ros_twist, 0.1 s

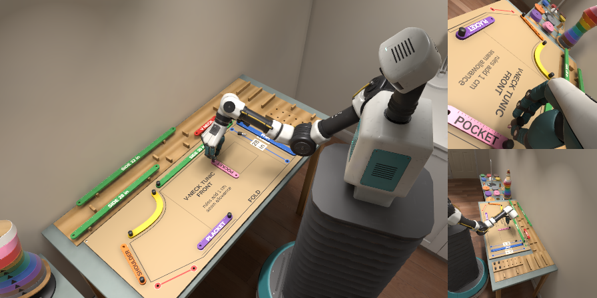R 550 -103 81, 1 4 -100, 35 94 4, 8, tips 16 36 124, 24 59 125, 6 58 125, -10 43 56, -22 41 51. Base. Camera 191 840 1248, 21 -63 -75, -95 -32 0

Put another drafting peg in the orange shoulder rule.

twist: {linear: {x: 0.041, y: 0.093, z: -0.002}, angular: {x: 0.00, y: 0.00, z: 0.00}}
gripper: {position: 0.000}
thumb: {thumb_x: 0.000, thumb_y: 0.000, thumb_z: 0.000}
index: {index_x: 0.000, index_y: 0.000, index_z: 0.000}
middle: {middle_x: 0.000, middle_y: 0.000, middle_z: 0.000}
ring: {ring_x: 0.000, ring_y: 0.000, ring_z: 0.000}
little: {little_x: 0.000, little_y: 0.000, little_z: 0.000}
cmd_vel: {linear: {x: 0.000, y: 0.000}, angular: {z: 0.00}}
